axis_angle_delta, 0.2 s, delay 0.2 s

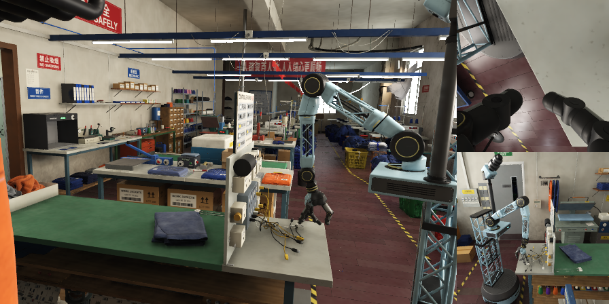R 419 -64 73, -32 -16 -93, 94 -21 -29, 22, tips 0 -24 176, 30 125 157, 0 21 178, -30 122 159. Base. Camera 7 1655 702, 50 -85 -15, -86 -51 3

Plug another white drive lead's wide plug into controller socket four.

position: 0.0 0.0 -0.7; rotation: 0.01 0.12 -0.99 0.2; gripper: 2.2; thumb: 0.0 0.0 0.0; index: 0.0 0.1 0.1; middle: 0.0 0.0 0.0; ring: 0.0 0.3 -0.3
base: 0.0 0.0 0.0
